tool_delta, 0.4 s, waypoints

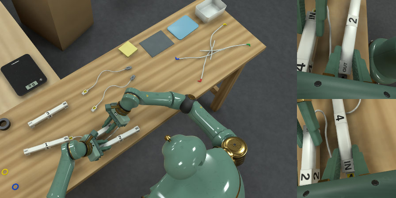R -118 1378 563, -55 73 -41, -59 1 81, 22. L -114 1378 482, 61 70 38, 52 1 -85, 22. Camera 1414, 5 88 46, 100 -6 0

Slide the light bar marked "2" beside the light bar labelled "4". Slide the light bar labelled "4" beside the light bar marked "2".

R551485550494501507479 L429511429489500510479
